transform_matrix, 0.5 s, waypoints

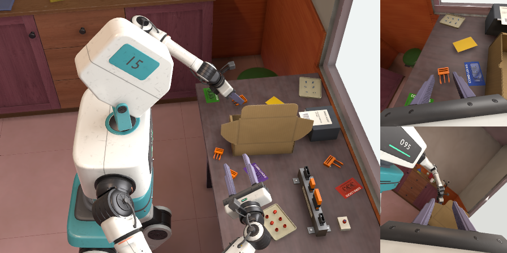R 406 -62 1087, -13 99 -7, 85 15 50, 57. L 467 500 801, 51 27 -82, 47 -88 0, 59. Base. Camera 258 -986 2339, 1 65 -76, 100 -2 -1
right matrix: -0.506 0.852 -0.133 0.406 -0.010 0.148 0.989 -0.062 0.862 0.502 -0.066 1.087; gripper: 0.057
left matrix: 0.725 0.468 0.505 0.467 0.381 -0.884 0.271 0.500 0.573 -0.004 -0.819 0.801; gripper: 0.059
base: 0.000 0.000 0.000

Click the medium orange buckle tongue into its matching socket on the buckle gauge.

left matrix: 0.725 0.467 0.506 0.471 0.381 -0.884 0.271 0.502 0.574 -0.004 -0.819 0.777
